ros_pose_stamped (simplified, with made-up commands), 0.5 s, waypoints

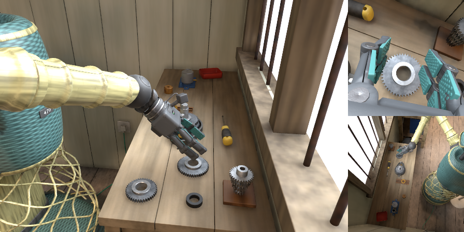R 719 -6 76, 68 21 -70, 29 -96 0, 59. Camera 856 -630 521, -27 83 -49, 95 31 0
pose: {position: {x: 0.7186, y: -0.0063, z: 0.0758}, orientation: {x: -0.913, y: -0.133, z: -0.380, w: 0.057}}
gripper: {position: 0.0594}

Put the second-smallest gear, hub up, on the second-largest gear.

pose: {position: {x: 0.7221, y: -0.0130, z: 0.0631}, orientation: {x: -0.914, y: -0.132, z: -0.381, w: 0.053}}
